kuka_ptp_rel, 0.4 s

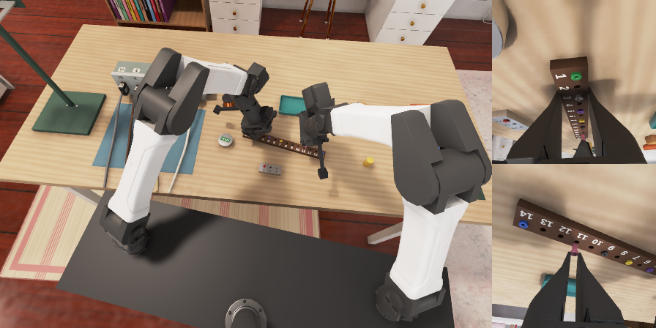R joints 30 36 102 15 98 12, 463 -84 38, 46 11 -88, -28 96 -3, 8. L joints 22 49 82 40 62 -72, 478 84 15, -5 -49 -87, 99 -11 1, 29. Camera 15 14 726, 44 10 -89, 22 -97 0

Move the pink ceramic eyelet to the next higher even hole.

R: PTP_REL {A1 -1.90, A2 -2.64, A3 4.32, A4 -2.45, A5 -1.49, A6 -0.11}
R: GRIP(3.1)
L: GRIP(19.0)
